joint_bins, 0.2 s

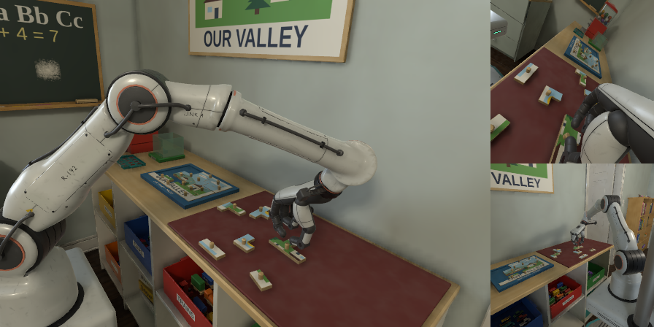R joints 35 36 74 -2 107 -157, 585 -231 40, 0 0 -100, 15 99 0, 8, tips 24 46 154, 25 88 157, 9 62 105, -14 57 94, -31 55 85. Torso joints 355. Base. Camera 50 -639 479, 63 70 -33, 75 -65 5

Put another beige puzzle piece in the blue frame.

128 128 128 128 128 128 14 128 128 128 128 128 128 128 128 128 128 128 128 128 128 128 128 128 128 128
